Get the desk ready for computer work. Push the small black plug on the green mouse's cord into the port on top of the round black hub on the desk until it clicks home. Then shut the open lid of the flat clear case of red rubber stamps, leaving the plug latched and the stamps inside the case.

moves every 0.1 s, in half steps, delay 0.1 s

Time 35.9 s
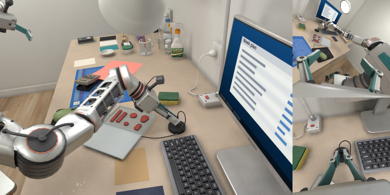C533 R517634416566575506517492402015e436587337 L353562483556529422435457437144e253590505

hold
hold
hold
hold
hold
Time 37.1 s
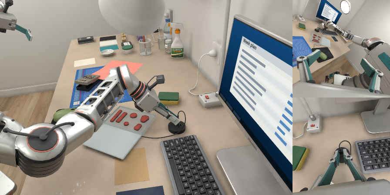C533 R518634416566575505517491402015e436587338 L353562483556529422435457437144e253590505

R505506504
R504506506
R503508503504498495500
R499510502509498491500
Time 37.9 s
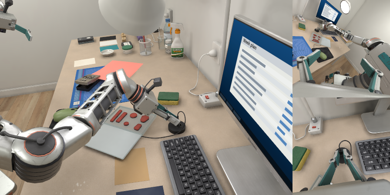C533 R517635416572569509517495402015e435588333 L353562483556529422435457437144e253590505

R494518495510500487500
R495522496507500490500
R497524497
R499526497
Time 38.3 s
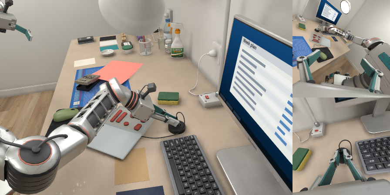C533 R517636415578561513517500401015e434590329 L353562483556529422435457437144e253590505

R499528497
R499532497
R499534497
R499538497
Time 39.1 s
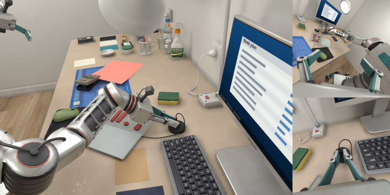C533 R517638415579560514517500401015e433590329 L353562483556529422435457437144e253590505

hold
R498520499498500505500
R500510500
R500502500
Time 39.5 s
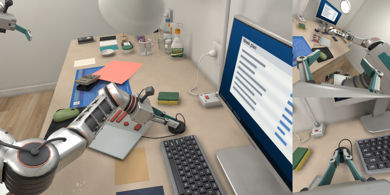C533 R517638415579560513517500401015e433590329 L353562483556529422435457437144e253590505

R500496500
hold
hold
hold
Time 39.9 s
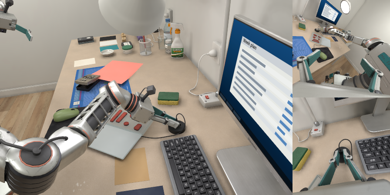C533 R517638415578562513517499401015e434590329 L354562483556529422435457437144e253590505

hold
R498496499500500500515
R495494498
R476474494502500501500
R454456486504502506500
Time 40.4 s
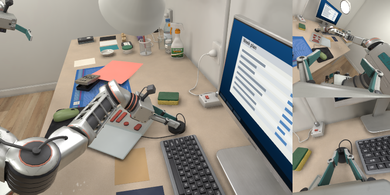C533 R516636415578562513517500401030e434589328 L353562483556529422435457437144e253590505

R419438474511508514500
R390434461521514527507
R367446450528520535500
R356460446529522542505
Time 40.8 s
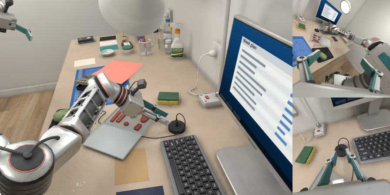C533 R503627411573567515512509401037e434583318 L353562483556529422435457437144e253590505

R348476442530526544500
R347486440529528548500
R346498437528532550500
R346506437525534551500
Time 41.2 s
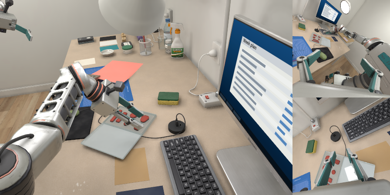C533 R478622401557580519493528404042e434567303 L353562483556529422435457437144e253590505

R355516441522534549500
R370522448519532546503
R398526458513526539503
R425526471510520531503
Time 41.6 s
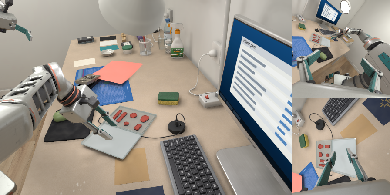C533 R455624392539589521468535412045e432542296 L353562483556529422435457437144e253590505

R455520482
R480510491502506510500
R493504497500502504500
hold
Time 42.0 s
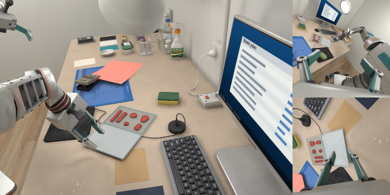C533 R448627389531592522458534416045e431537296 L353562483556529422435457437144e253590505

hold
hold
hold
R501524507500502500500
R501548513502502501500
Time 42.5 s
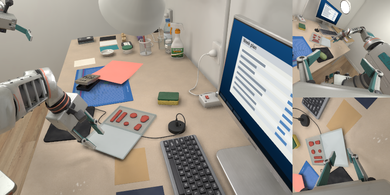C533 R447627389531593522458534416045e432538296 L353562483556529422435457437144e253590505

R501564518502504501500
R501562518
R502546516
R504532515
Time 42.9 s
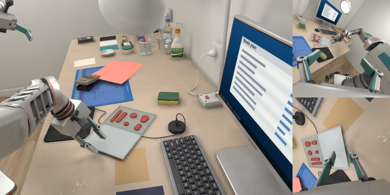C533 R448637392531593522456534417045e433553297 L354562483556529422435457437144e253590505

R507516514
R509506515
R508500512506500496500
R507494508511500494500
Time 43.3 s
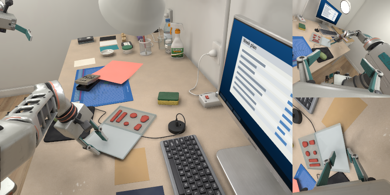C533 R448639394531593522456534417045e433558298 L353562483556529422435457437144e253590505

R505482504520500489500
R503466503528500486500
R501452507528500486500
R500442511525498489500
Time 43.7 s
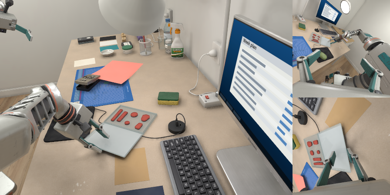C533 R450636395537587532459546422045e432543297 L354562483556529422435457437144e253590505

R505434518515498496500
R514428526505498502500
R521426536495498506500
R523432541487498509500
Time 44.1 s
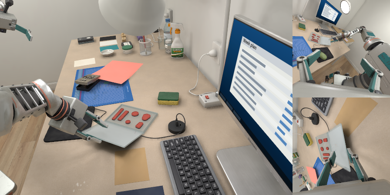C533 R451625398538584539460553425045e432534297 L353562483556529422435457437144e253590505

R516456532487498509500
hold
R503494503
hold
